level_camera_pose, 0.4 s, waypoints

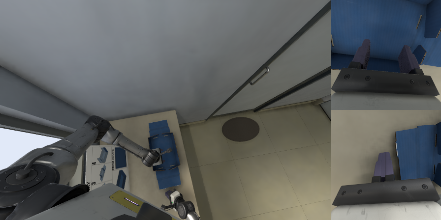R 20 969 -220, -54 80 25, -18 -40 90, 0. L -31 916 13, 32 94 7, 21 0 -98, 60. Base. Head 23 69. Camera 997, 0 93 36, 100 0 0
R505742195446580525482460590000 L492729253532594507521500402060 B500500500 E500500

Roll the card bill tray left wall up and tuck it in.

L491740266536593510527500404060
